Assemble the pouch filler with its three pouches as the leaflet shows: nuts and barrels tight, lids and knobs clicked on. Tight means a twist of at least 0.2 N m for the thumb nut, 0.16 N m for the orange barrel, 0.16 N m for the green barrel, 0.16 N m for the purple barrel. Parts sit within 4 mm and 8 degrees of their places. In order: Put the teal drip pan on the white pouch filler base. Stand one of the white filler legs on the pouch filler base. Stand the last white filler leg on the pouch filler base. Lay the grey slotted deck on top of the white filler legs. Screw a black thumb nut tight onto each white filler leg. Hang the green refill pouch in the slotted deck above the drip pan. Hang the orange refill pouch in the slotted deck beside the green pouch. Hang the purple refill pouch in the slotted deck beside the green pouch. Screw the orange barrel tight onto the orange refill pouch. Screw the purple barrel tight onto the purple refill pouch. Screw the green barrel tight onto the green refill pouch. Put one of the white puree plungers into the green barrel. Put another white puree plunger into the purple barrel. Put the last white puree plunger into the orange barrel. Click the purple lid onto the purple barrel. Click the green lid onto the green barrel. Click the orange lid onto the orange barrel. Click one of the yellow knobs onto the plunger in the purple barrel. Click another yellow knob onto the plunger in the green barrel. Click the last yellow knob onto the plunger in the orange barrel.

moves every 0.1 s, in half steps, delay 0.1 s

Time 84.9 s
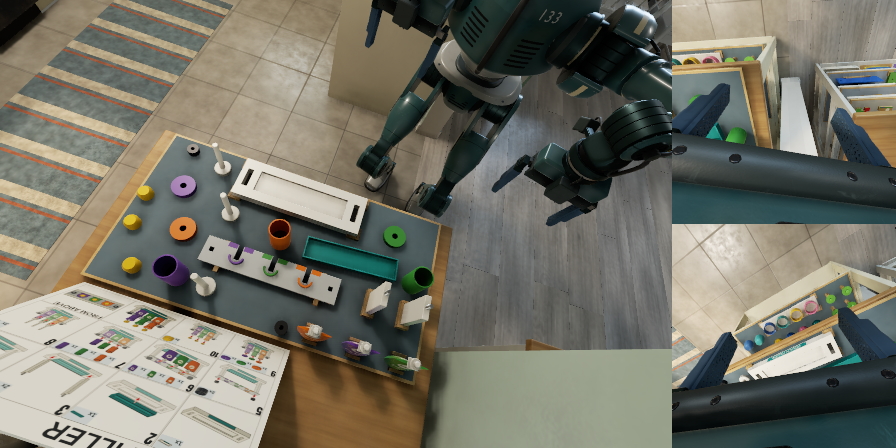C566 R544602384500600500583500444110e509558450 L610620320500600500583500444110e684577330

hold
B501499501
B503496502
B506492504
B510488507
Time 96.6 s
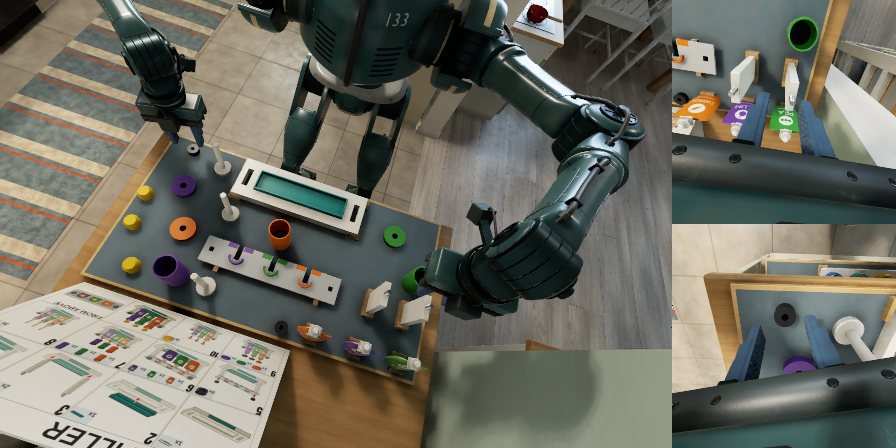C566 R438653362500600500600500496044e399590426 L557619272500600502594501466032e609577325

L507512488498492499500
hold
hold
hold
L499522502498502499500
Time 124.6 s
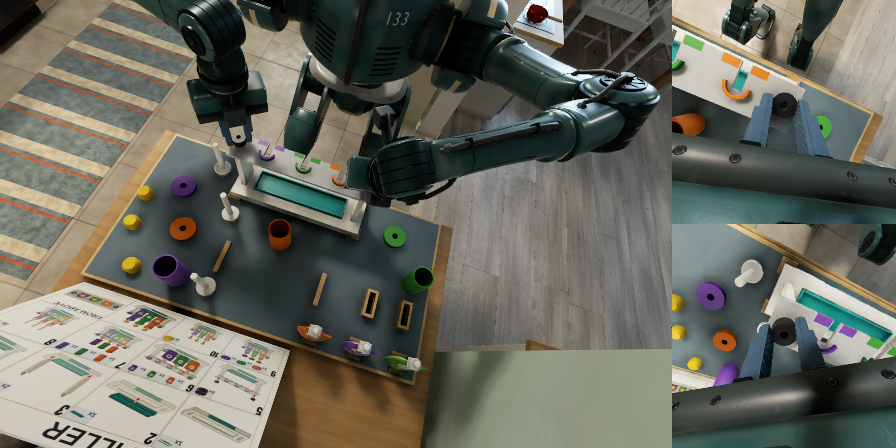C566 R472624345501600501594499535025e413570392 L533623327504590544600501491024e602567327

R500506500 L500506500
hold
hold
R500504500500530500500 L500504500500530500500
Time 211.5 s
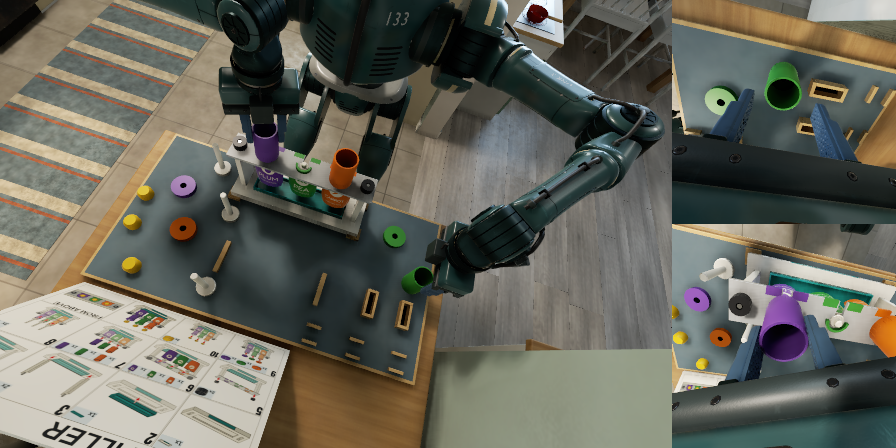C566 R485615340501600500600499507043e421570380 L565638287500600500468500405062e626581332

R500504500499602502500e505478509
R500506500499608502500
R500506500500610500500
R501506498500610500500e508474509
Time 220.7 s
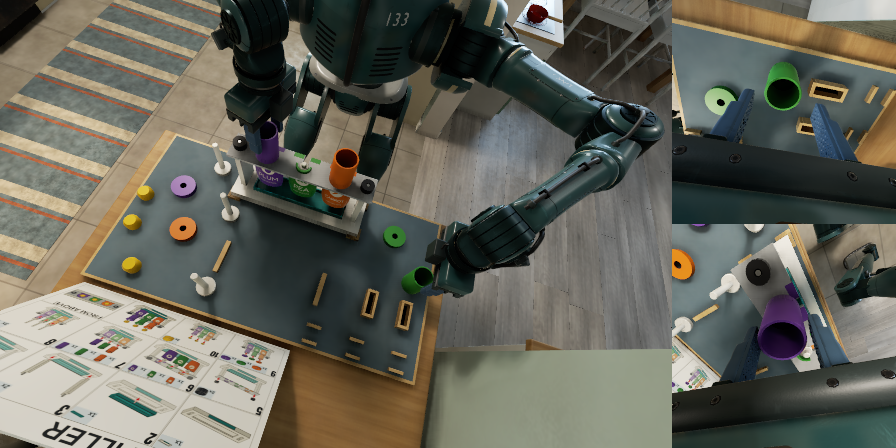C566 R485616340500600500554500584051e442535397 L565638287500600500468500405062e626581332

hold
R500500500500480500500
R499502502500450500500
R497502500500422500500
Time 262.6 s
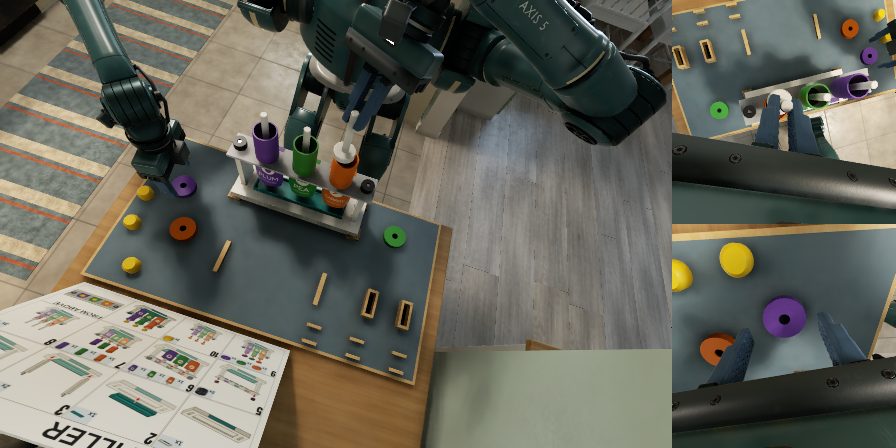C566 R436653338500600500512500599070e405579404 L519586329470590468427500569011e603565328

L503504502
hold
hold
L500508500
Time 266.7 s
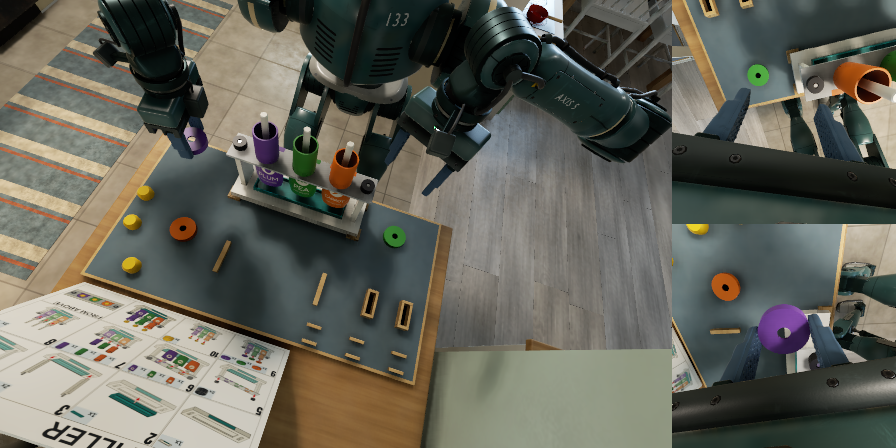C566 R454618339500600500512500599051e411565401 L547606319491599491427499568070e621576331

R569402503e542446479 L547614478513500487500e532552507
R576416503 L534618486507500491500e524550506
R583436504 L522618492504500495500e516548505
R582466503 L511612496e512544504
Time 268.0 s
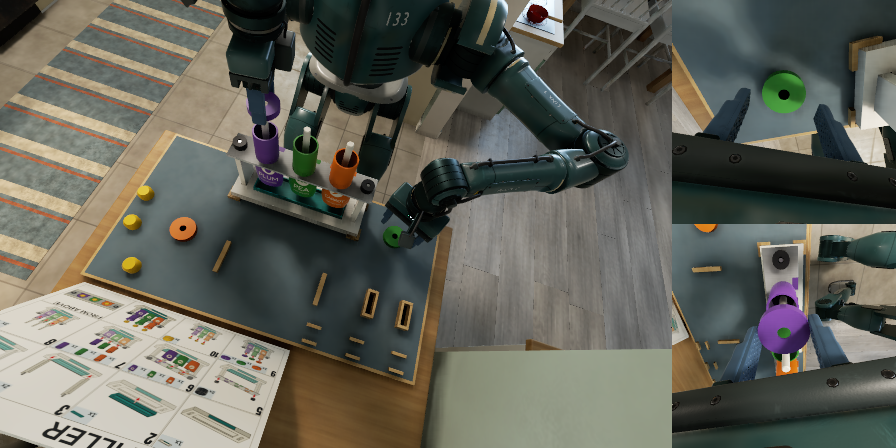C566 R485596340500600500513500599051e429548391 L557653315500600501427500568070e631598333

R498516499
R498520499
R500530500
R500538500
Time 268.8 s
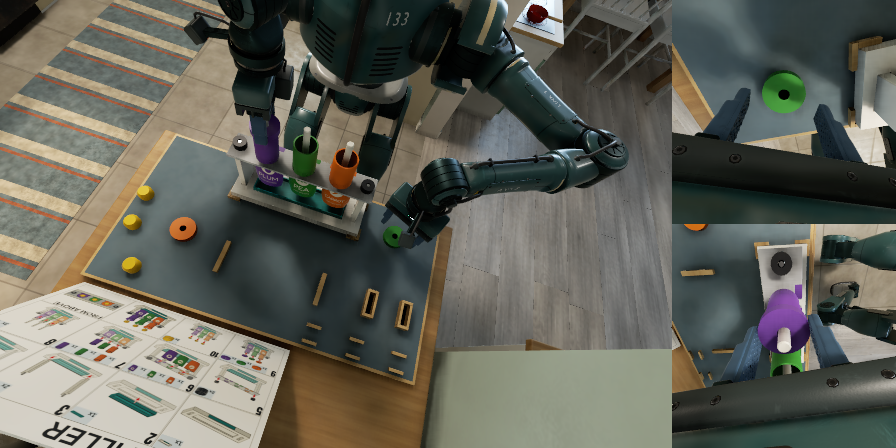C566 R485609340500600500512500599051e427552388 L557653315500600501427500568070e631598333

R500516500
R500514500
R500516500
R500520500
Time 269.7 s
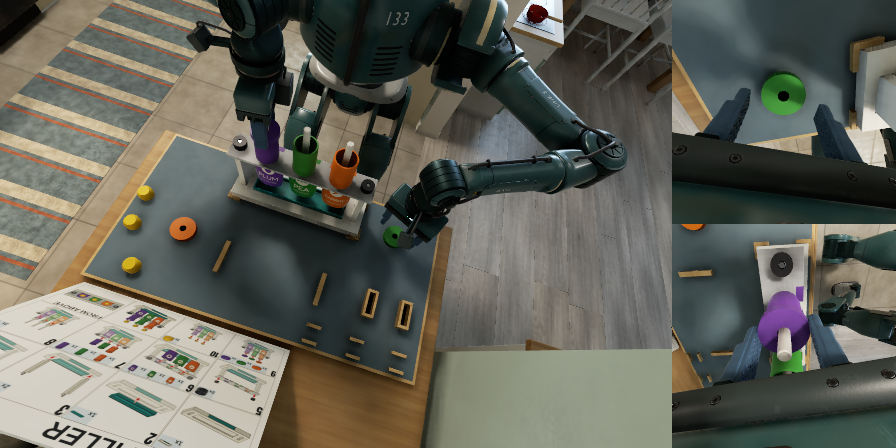C566 R485611340500600500513500599051e427553388 L557654315500600500427500568070e631598333

L500530500
L500522500
R502500501501498498511 L500514500500500500460
L500508500500500500460
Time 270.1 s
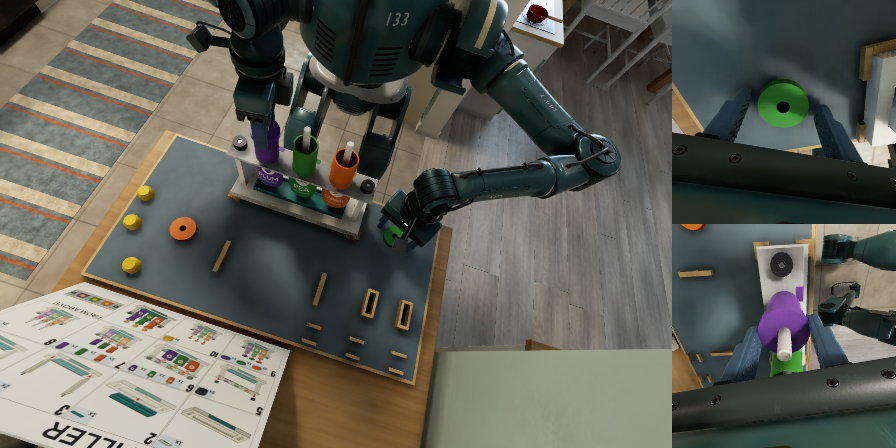C566 R485611340500600500512500599052e427553388 L557660315500600501427499568069e630601333

R500500500500500500500 L500504500500500500460
L500500500500500500460
L500500500500500500490
L500500500500500500490
R500498500 L500498500500500500490
R500490500 L500488500
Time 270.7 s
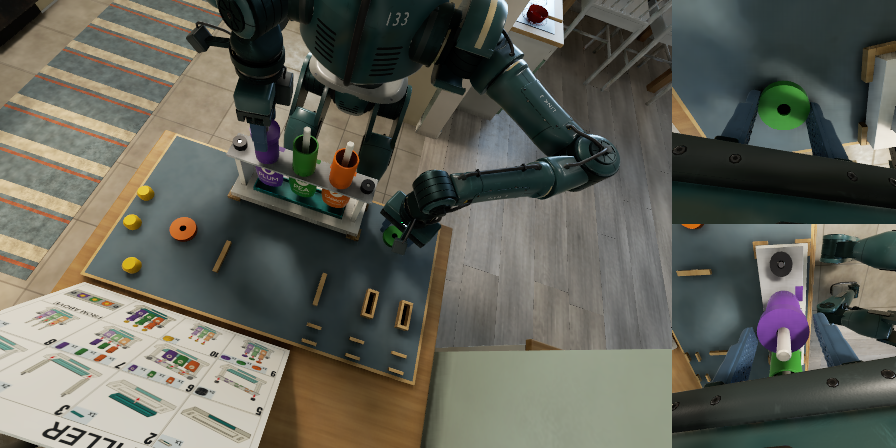C566 R485611340500600500512500599062e427553388 L557661315500600501427500568050e630601333

R497478498 L500472500
R488458493 L500444500
R478444486500498500508 L500416500
R458450472500494500500 L496394502
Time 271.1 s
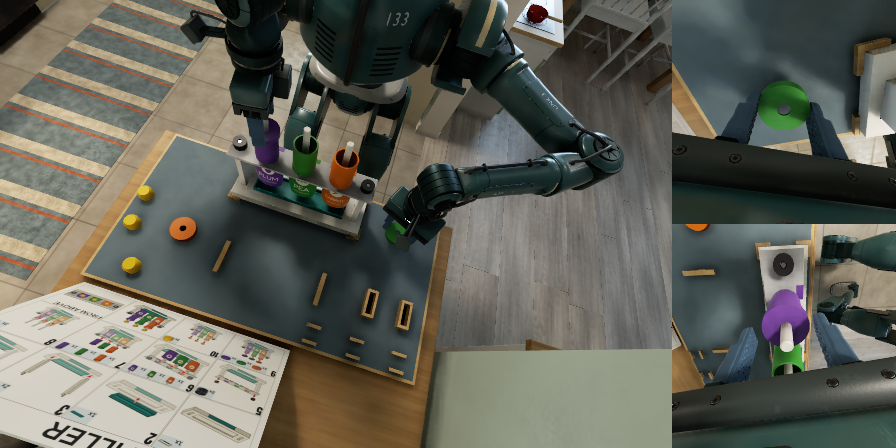C566 R484606339500600500512500599062e427552389 L557654315500600500427500568050e630599333

R438470462500492500500 L489382504e483448492
R426512455500490500500 L478380508e474446488
R426550452500490500500 L467380513e462448483
R432580454500492500500 L457386517e451434485
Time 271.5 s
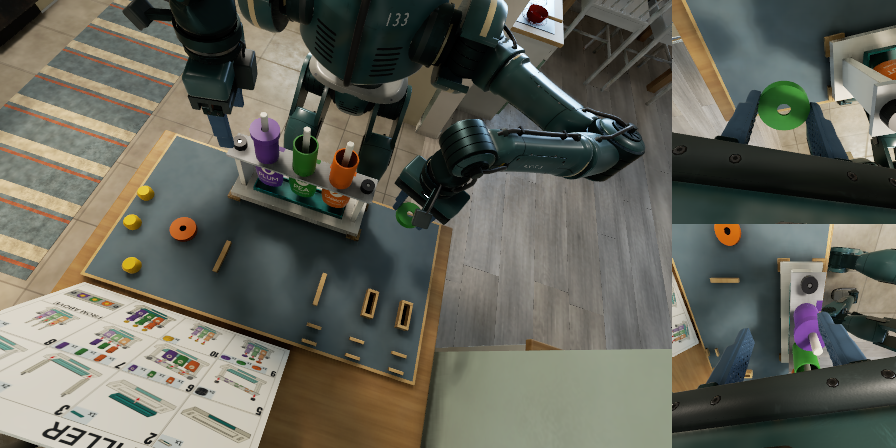C566 R471601331500600500506500600070e424554390 L555629316500600500427500568050e627588331

R436596458499492502500 L446390521500500500500e445416493
R440602463499492502500 L438396525e436406501
R446606465497492500500 L431402527e434406510
R447608467498494499500 L420424531e425420512
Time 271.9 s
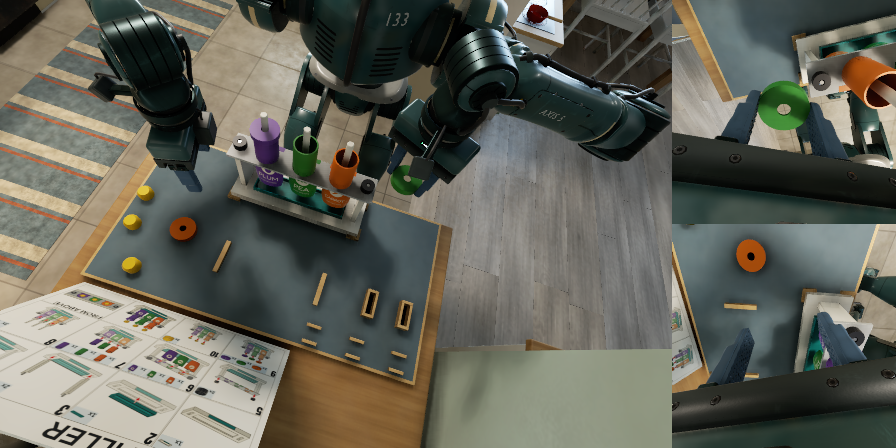C566 R458618323500600500500500600070e419565387 L545607319500600500427500568050e615571329

R449606468500494500500e492546484 L406446536e413440508
R453598469499494502500 L395472540e402460502
R461586472499494502500 L390492544e399474503
R472562481 L398508540e408486504
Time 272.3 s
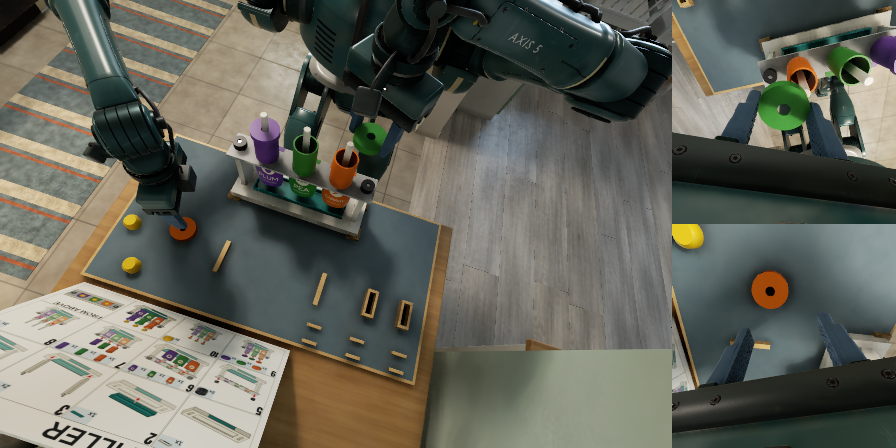C566 R445644315500600500494500600070e417575383 L523591328501600500427500568050e595556331

R483538489497498500500 L413520534e422496505
R492518494 L442522523
L469518511
R503498500500500500500 L489510504
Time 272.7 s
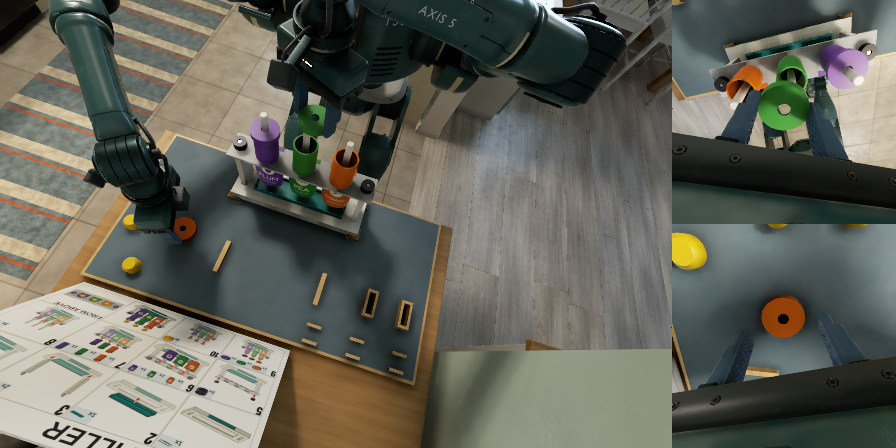C566 R441654312500600500492500600070e417580381 L504594335501600500427500568050e577555332

hold
L500502500
hold
hold
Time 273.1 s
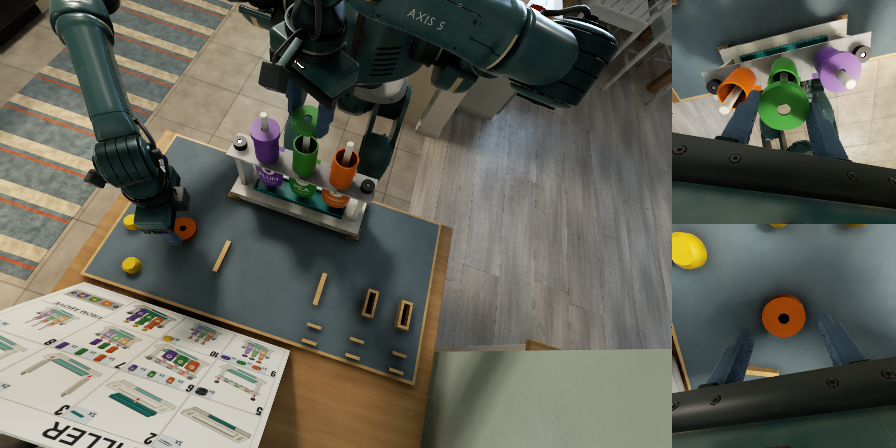C566 R441654312500600500492500600070e417580381 L502596336500600500427500568050e576555331

hold
L500506500
L500514500
L500518500
L500520500
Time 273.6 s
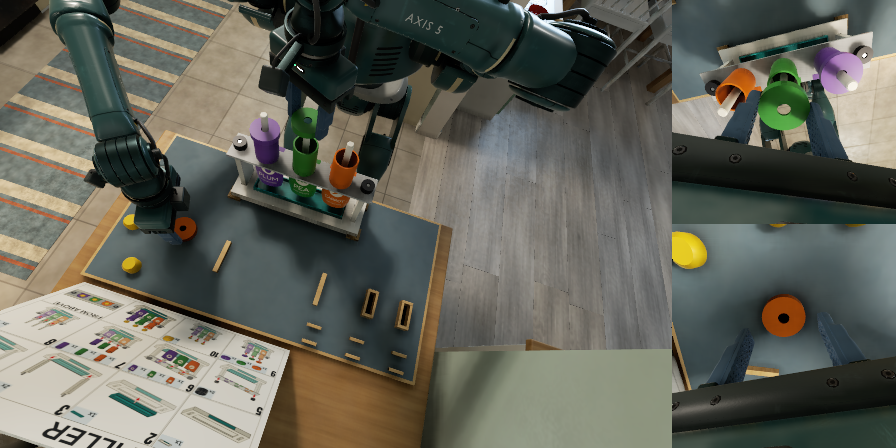C566 R441653312500600500492500600070e417580381 L502597336500600500427500568050e576556331

L502528501499500502500
L500538500
L500540500e503512492
L500538500e504510495
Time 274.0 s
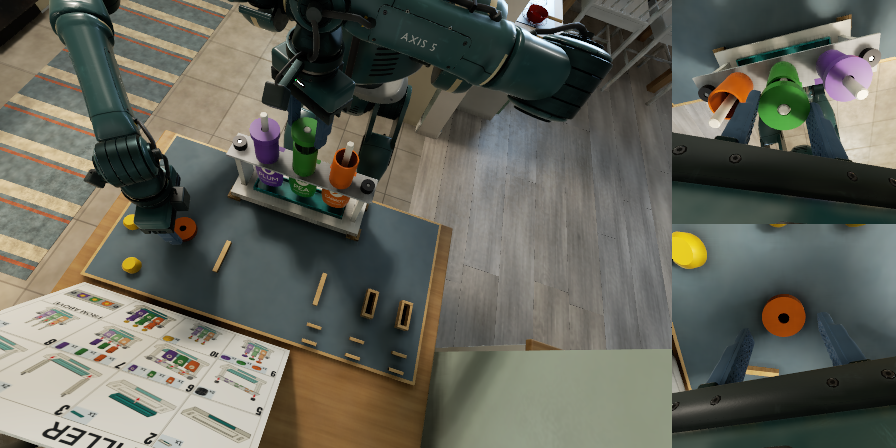C566 R441653312500600500492500600070e417580381 L502604336499600500427500568050e577559329

L500530500e502510494
L500522500e501508496
L500518500
L500514500
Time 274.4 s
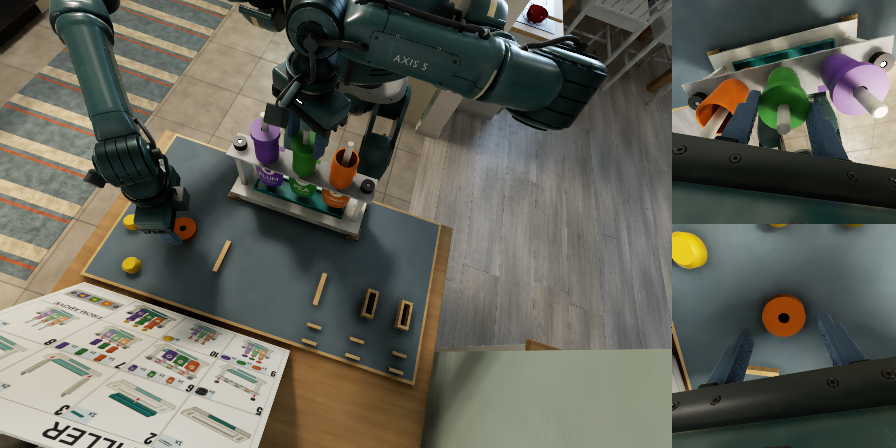C566 R441653312500600499492500600070e417580381 L502611336499600500427500568050e578561328

L500516500
L500520500
hold
hold
R498514499 L500510500
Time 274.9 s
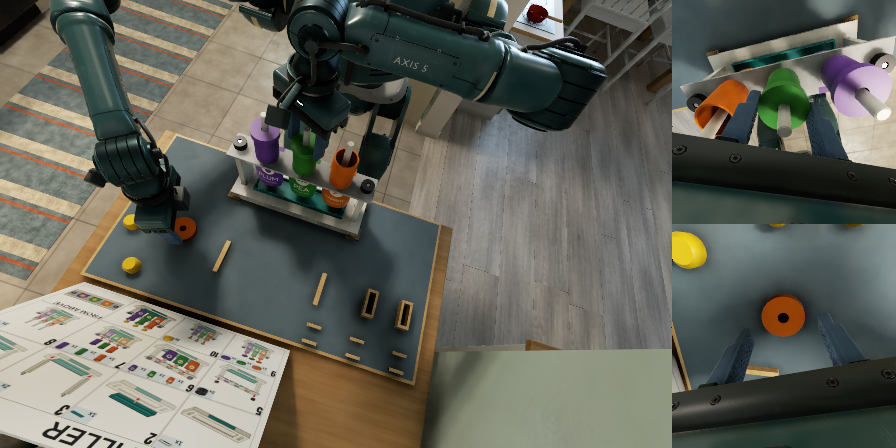C566 R441653312499600499492501600070e417580381 L502611336499600499427500568050e578561328

R498528499 L500502500
R500532497 L500500500
R501530498
R500522500
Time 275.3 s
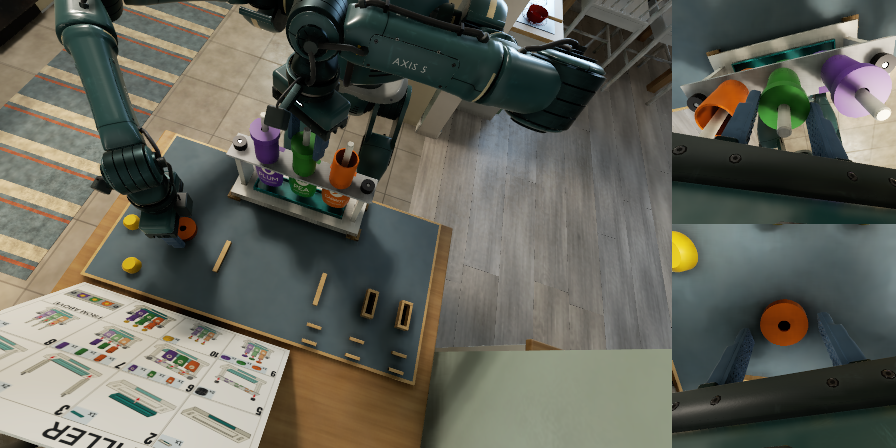C566 R441659312500600500492500600070e417582380 L502611336499600500427500568050e578561328

R499514502500500500460 L500500500501500498512
R500508500500500500460
R500502500500500500460 L502500501500500500500
R500500500500500500460
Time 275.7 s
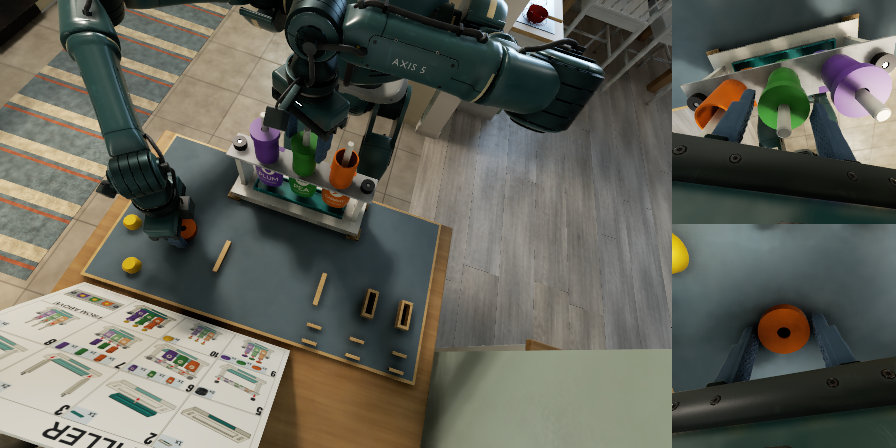C566 R441662312499600500492500600055e417584380 L502611336500600500427500568062e577561328

R500500500500500500460
R500500500500500500490
R500498500500500500490 L498498499
R503490500500500500490 L500490500
R507478501 L500478500
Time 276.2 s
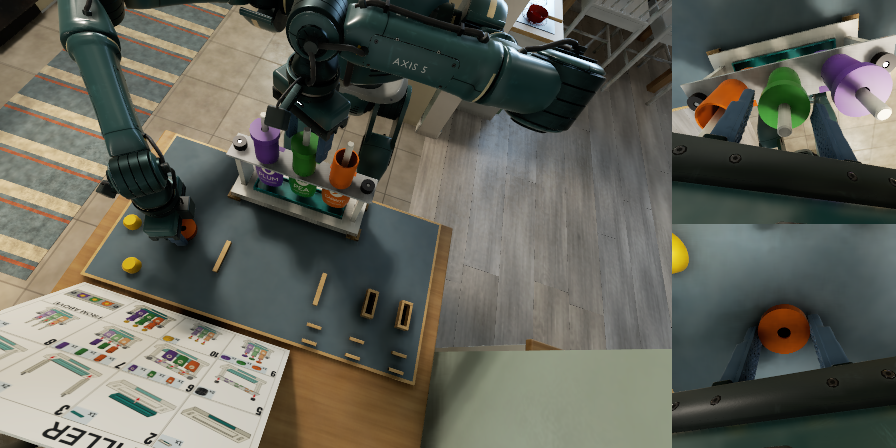C566 R441662312499600500492500600051e417584380 L503611336499600500427500568062e578561328

R519456505 L501458496
R532434507 L504442488500498500488e502474514
R545414510 L515436468500492500500e510474513
R556404513 L523444444500488500500e517484508
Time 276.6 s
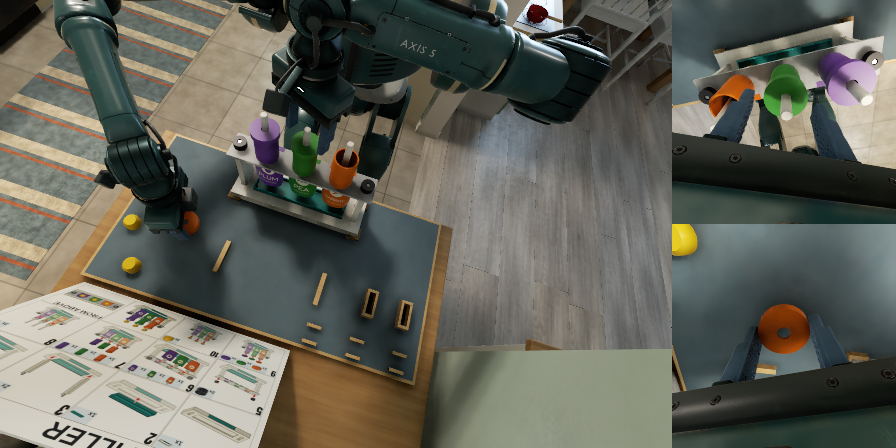C566 R445652313500600499492501600051e417579381 L503602335499600500426499568059e578558330

R561400512 L531470421500484500500
R563398513 L539496404500480500500
R565398515 L543520396500478500500
R565400515 L543536396500478500500e522524484
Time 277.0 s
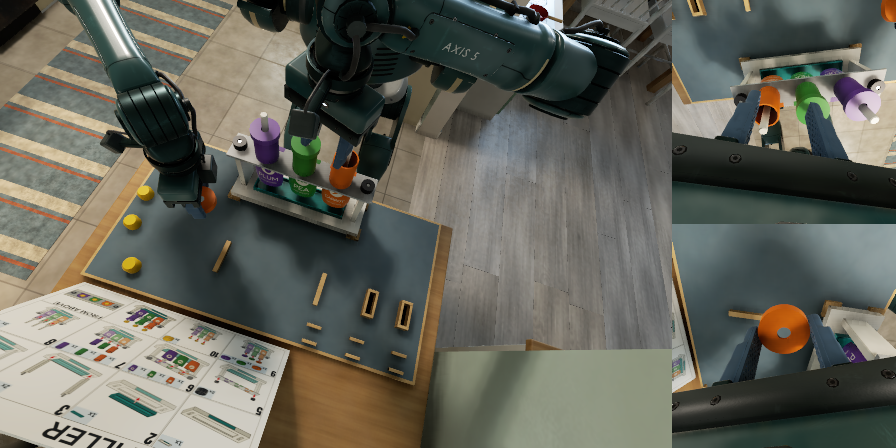C566 R457633315500600499492501600051e421569381 L508594321499600500420499560050e582558329

R566402513 L541544398498478499500e518524486
R569404513 L540544399498478499500e511528486
R576414516 L536540409500480500500e503528487
R585426518 L531536421500484500500e497522490
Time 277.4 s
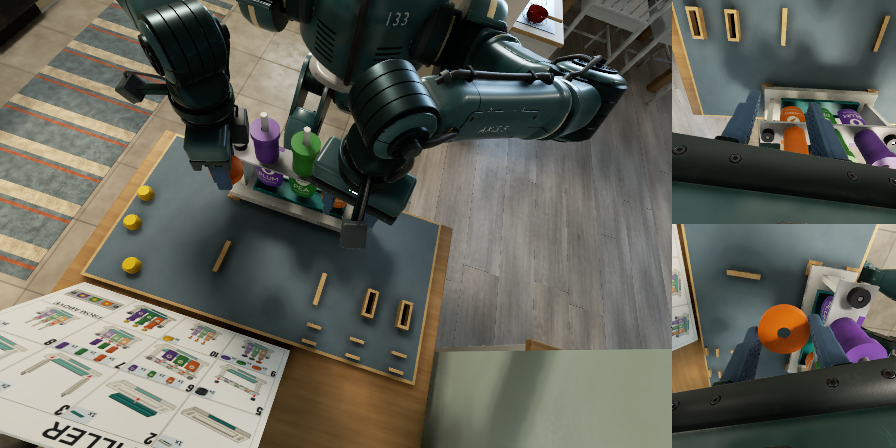C566 R473608319500600500492500600051e429558380 L519603295500600500410500543050e586564326

R596440519 L521526443498488499500e495518494
R607454522 L514516465497492500500
R610472525 L507506485
R610488525 L501502496
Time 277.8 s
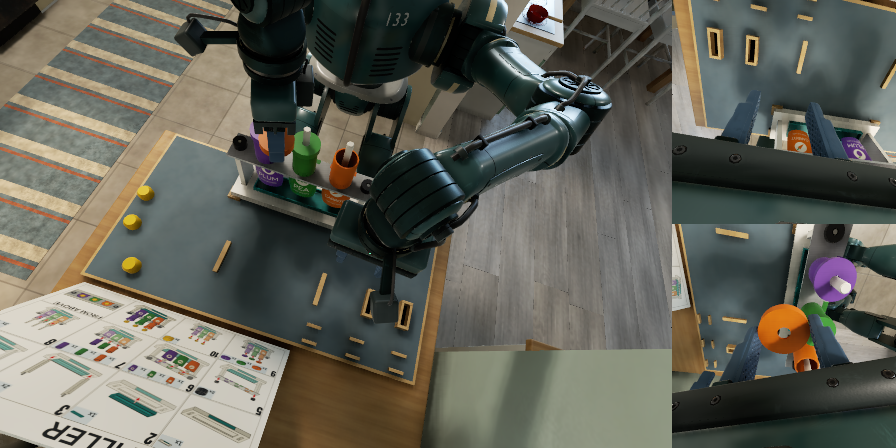C566 R495594323500600500492500600051e443549377 L525609282500600500406500534050e586568324

R600506522e562482485 L498500499
R583516517
R554520512
R531516506
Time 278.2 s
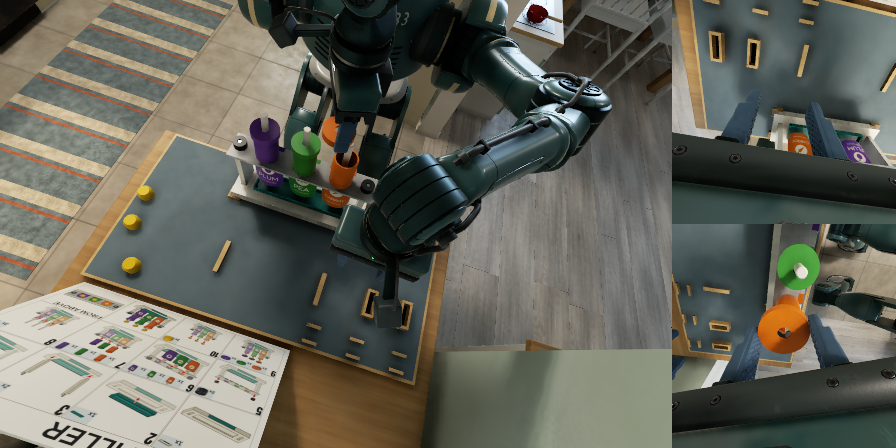C566 R516594329499600500492500600051e457546374 L525609282499600500406500534050e586568324

R513510503
hold
hold
hold
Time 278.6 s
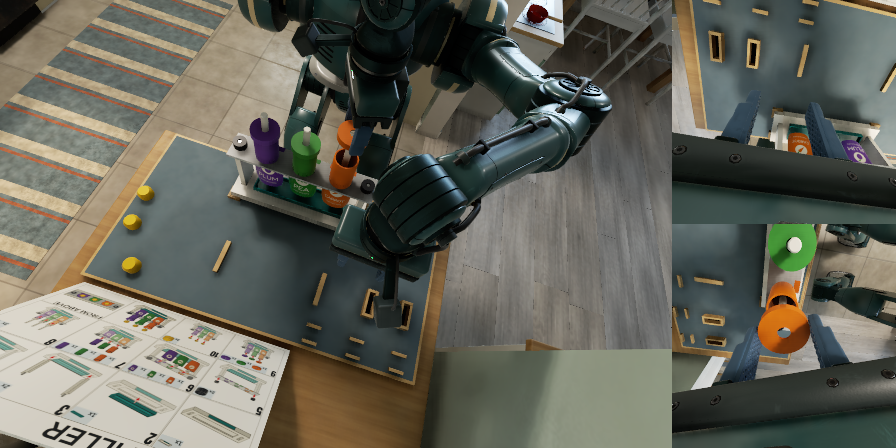C566 R521596330500600500492500600051e459546373 L525610282499600500406500534050e586568324

hold
R498506499
R497512498
R498518499
R500520500
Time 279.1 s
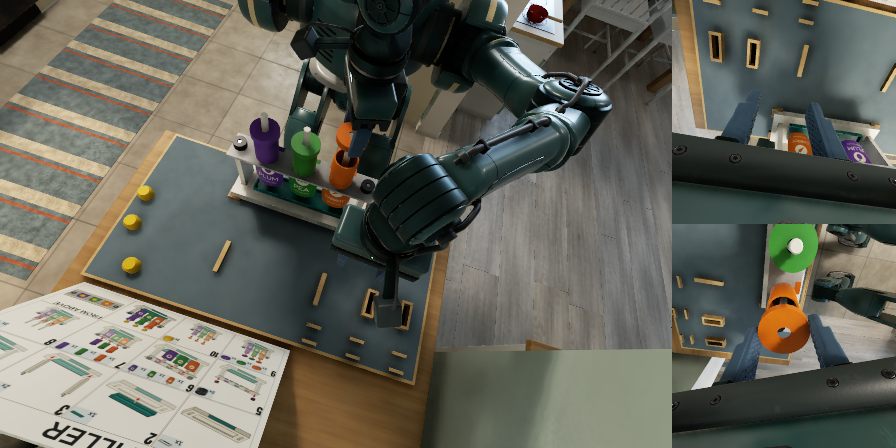C566 R520598329500600500492500600051e458546372 L525609282499600500406500534050e586568324

R500528500
R500536500
R500540500
R500538500
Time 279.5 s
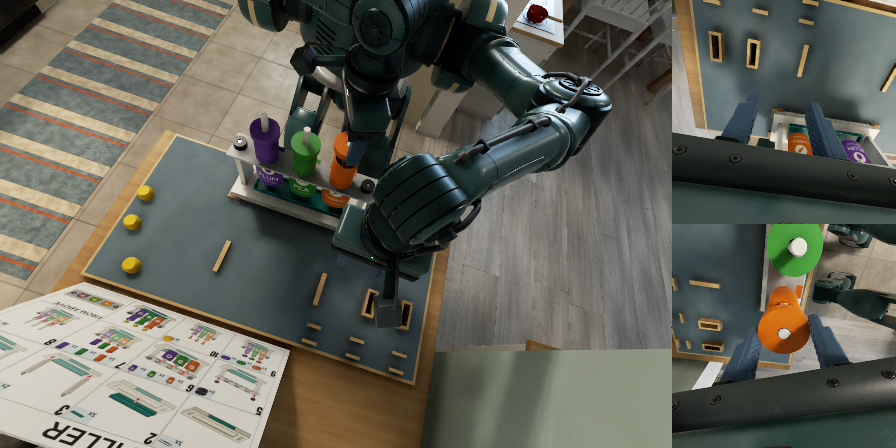C566 R520604329500600500492500600051e457548371 L525609282499600500406500534050e586568324

R500530500
R500522500
R500518500
R500514500500500500500
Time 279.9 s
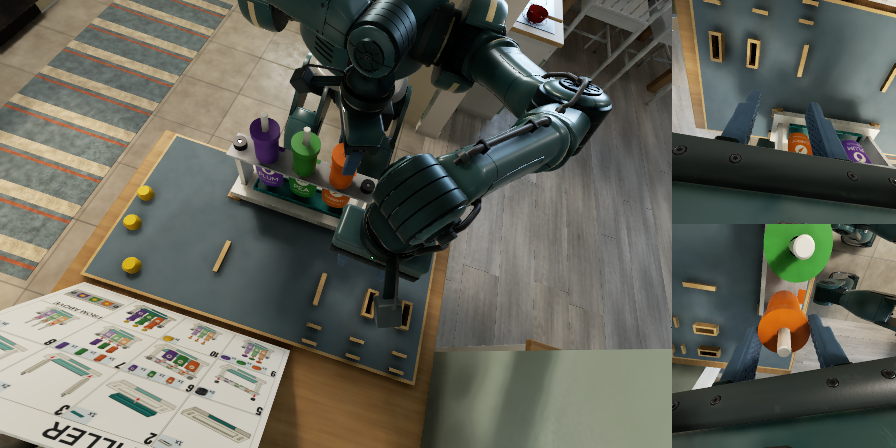C566 R520611329500600499492501600051e457550369 L525609282499600500406500534050e586568324

R499516502
R499520502
hold
hold
R499510502
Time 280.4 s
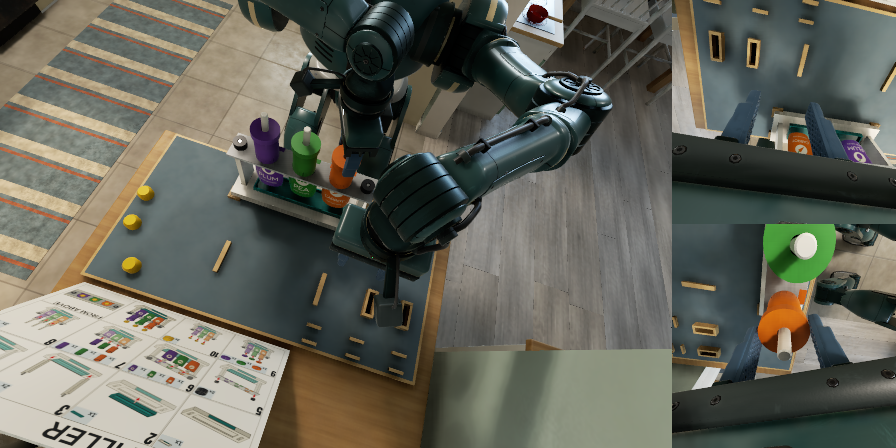C566 R521611329501600499492501600051e456550369 L525609282499600500406500534050e586568324

R500502500502500501511
R500500500
hold
hold
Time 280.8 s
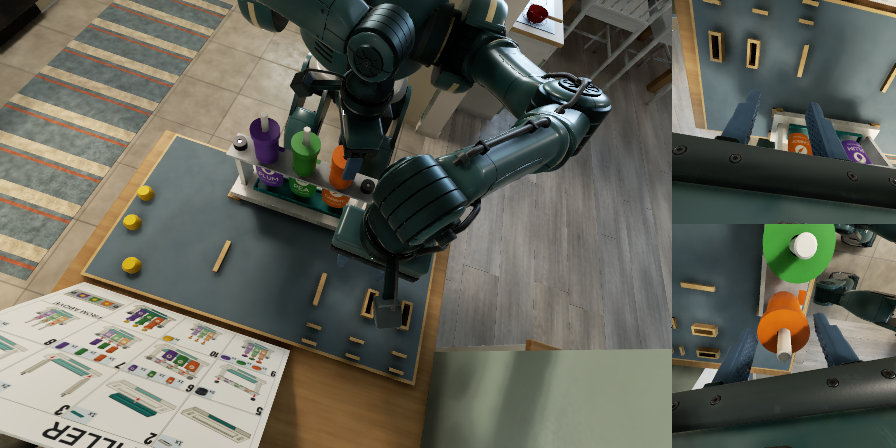C566 R521612329500600500492500600062e457551369 L525610282499600500406500534050e586568324

R500496500
R500488500
R496476499
R484454498
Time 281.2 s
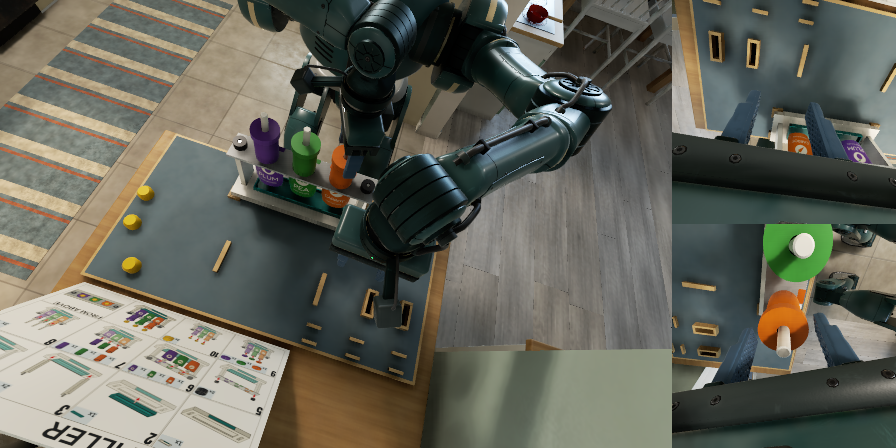C566 R520610329500600500492500600062e457550370 L525609282499600500406500534050e586568324

R468434495500500500486
R443430491
R419440490
R396462487
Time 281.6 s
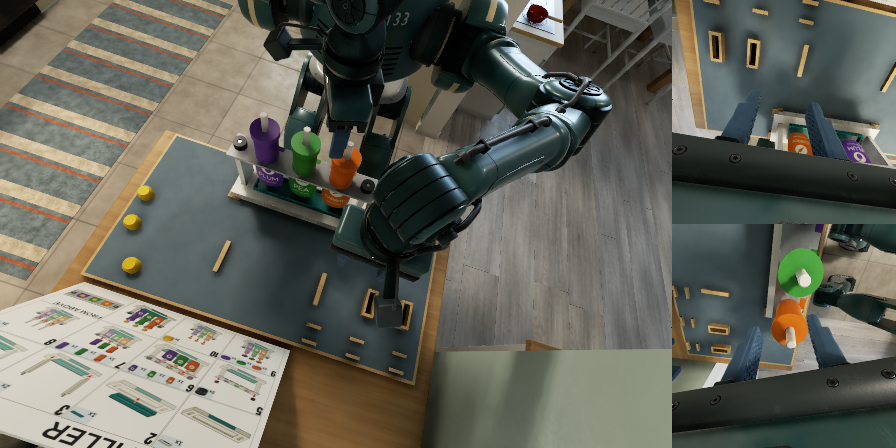C566 R511596328500600499492501600048e453547374 L525609282499600500406499534050e586568324

R383486485
R379508482
R381524484
R387544486
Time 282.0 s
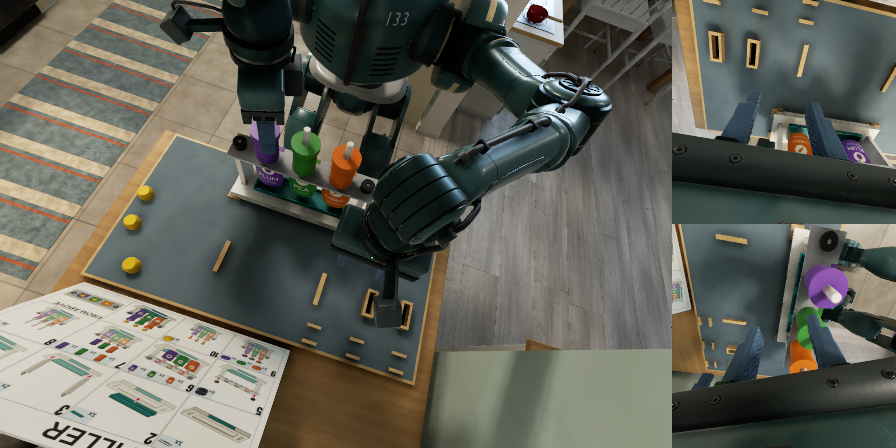C566 R485594324501600499492501600048e438550380 L525609282499600500406500534050e586568324

R396562487
R401574487
R406582488e453540522
R407584486
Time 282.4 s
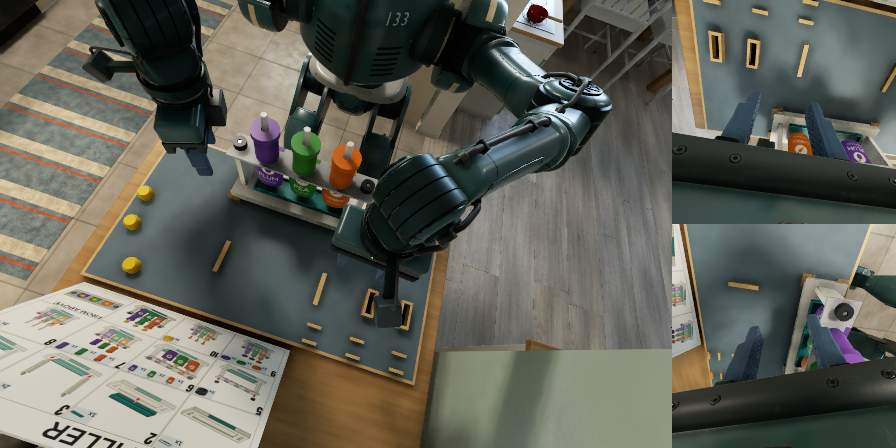C566 R462608321500600500492500600048e424559385 L525609282499600500406500534050e586568324

R407586486
R406586488
R407586489
R407586489
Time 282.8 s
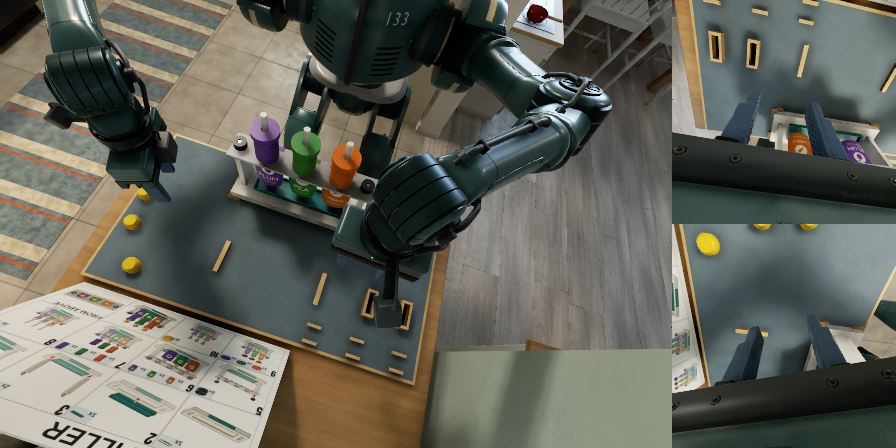C566 R441628318500600500492500600048e415569388 L525609282499600500406500534050e586568324

R409584487
R416578488
R425568489
R445548493
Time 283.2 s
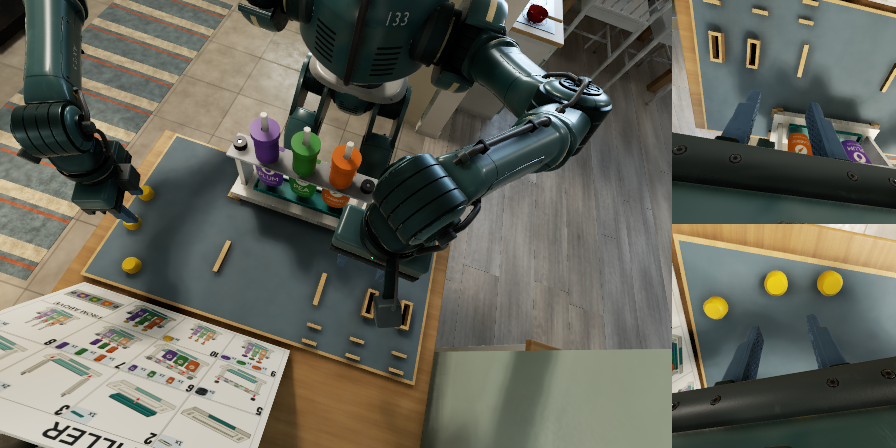C566 R421646316500600500492500600048e411579389 L525609282499600500406500534050e586568324

R466530494
R487514497
hold
R500498500
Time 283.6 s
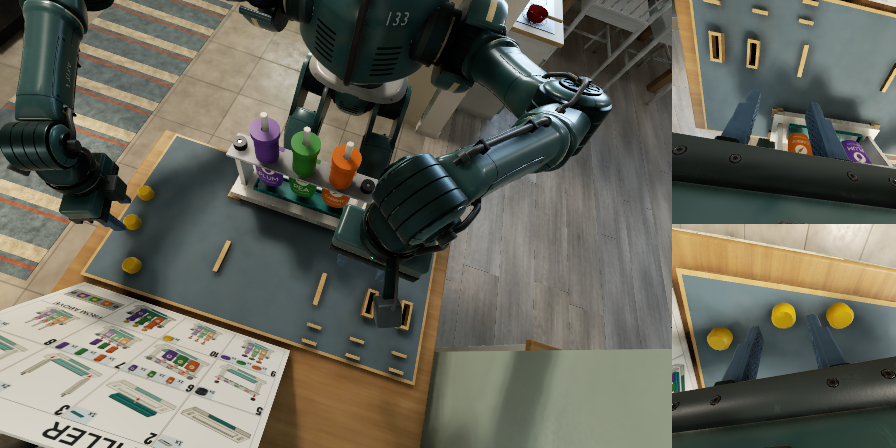C566 R415652315499600500492500600048e410584389 L525609282499600500406500534050e586568324

hold
R500500500
hold
R501508498
R501524498
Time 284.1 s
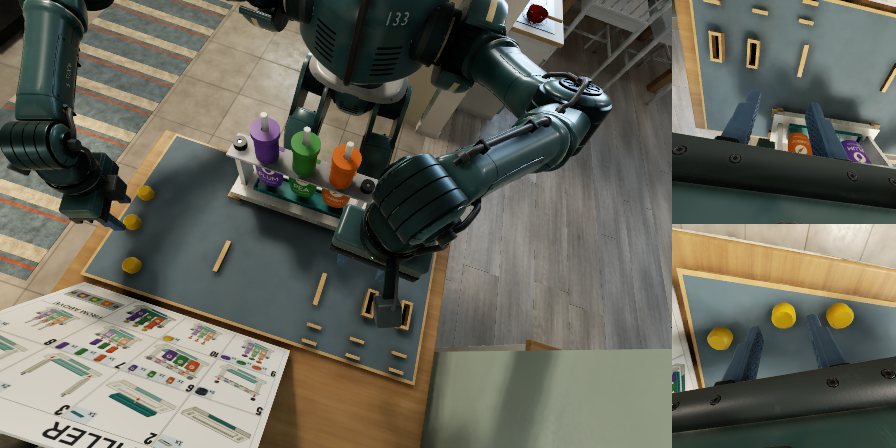C566 R415652315499600500492500600048e410584389 L525609282499600500406500534050e586568324

R503534500
R502538501e502508494
R501534498
R501524498
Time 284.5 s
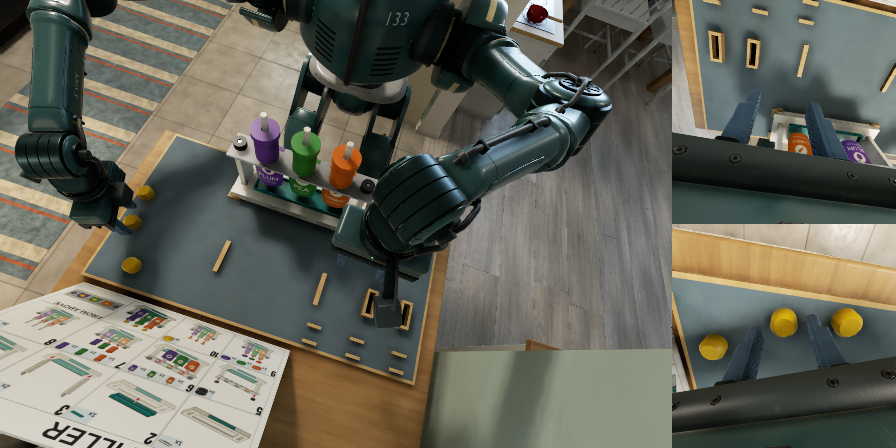C566 R415658315499600500492500600048e411586388 L525610282499600500406500534050e586568324

R500514500500500500460
R499504502500500500460
R500500500500500500460
R500500500500500500462
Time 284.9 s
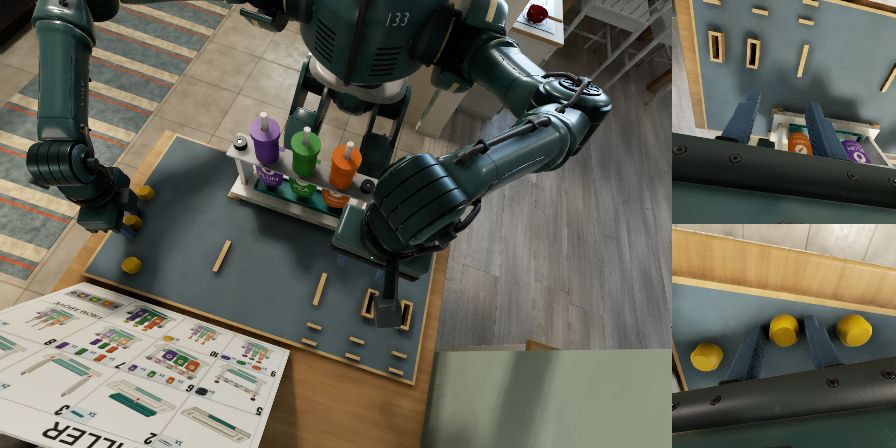C566 R415662315499600500492500600043e411587387 L525609282499600500406500534050e586568324

hold
hold
R502494501
R504486501
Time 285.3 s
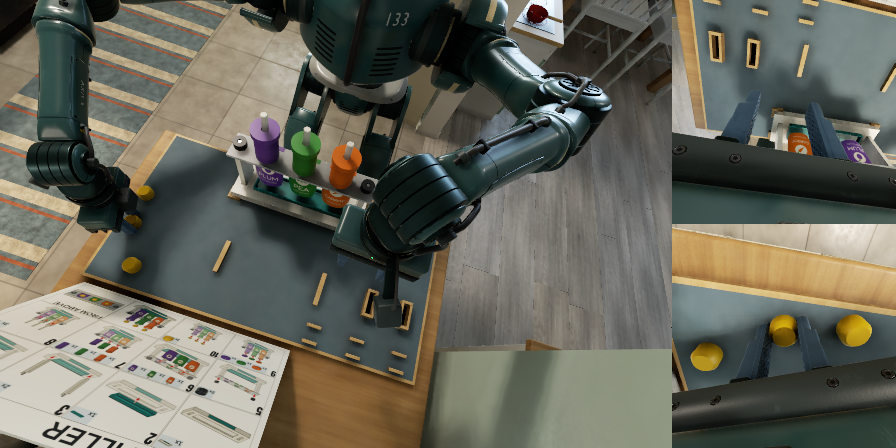C566 R415662315499600500492500600029e411587387 L525609282499600500406500534050e586568324

R516468505
R531448512
R546430518
R563418523
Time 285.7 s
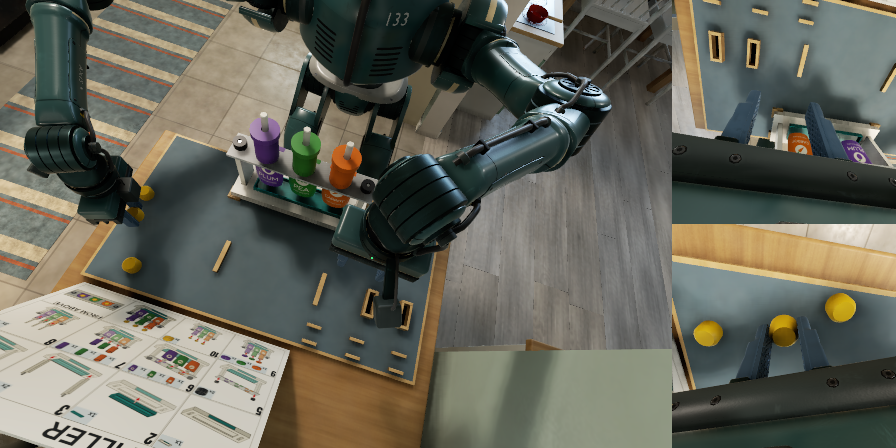C566 R419655316499600499492500600029e410584389 L525609282499600500406500534050e586568324

R573412526
R578410527
R576412529e513452510
R579412529
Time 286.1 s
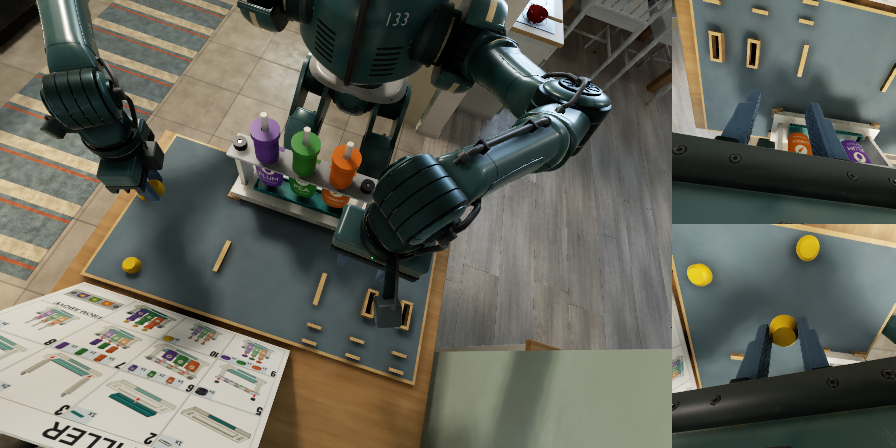C566 R436633322499600499492501600029e410575393 L525609282499600500406500534050e586568324

R581412530
R581412530
R579412529
R580412527
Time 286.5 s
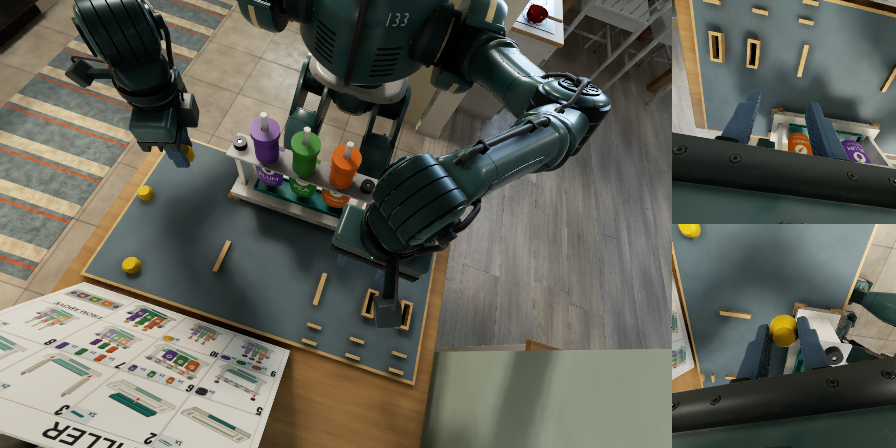C566 R452616328500600499492500600029e415564394 L525609282499600500406500534050e586569324

R584418529
R587428532
R585450531e539456492
R578476527
